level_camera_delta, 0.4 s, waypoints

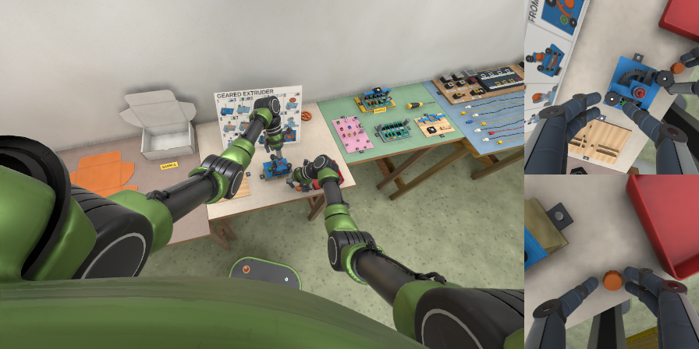R 173 947 408, 1 100 0, 98 -1 -19, 36, tips 0 -27 146, 12 25 147, -12 26 147. L 48 823 518, -2 100 4, 48 4 -87, 30, tips 0 24 145, 12 -23 147, -12 -23 147. Base. Head 13 63. Camera 964, 0 89 45, 100 0 0

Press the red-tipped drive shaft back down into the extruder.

R500436500502507506501t500499501i500500500m500500500 L521498485505500503491t500496500i500504500m500504500 B500500500
